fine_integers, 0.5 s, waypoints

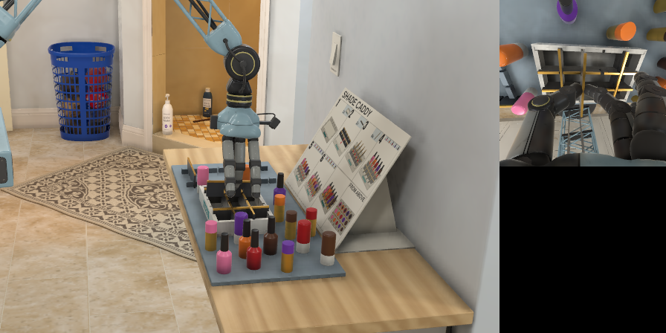R 676 -80 95, -7 -10 -99, -14 -98 11, 0, tips 0 -12 175, 30 98 175, 0 10 177, -30 108 170. Camera 105 -1649 738, 34 88 -34, 94 -35 4
67646,-7977,9472,30285,-2148,-915,0,0,-1179,17523,3034,9828,17540,0,995,17747,-3034,10779,17044

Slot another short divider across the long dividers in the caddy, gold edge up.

67833,-8045,8472,30309,-2210,-815,0,0,-209,17080,3034,9904,17488,0,-547,17041,-3034,10839,17013
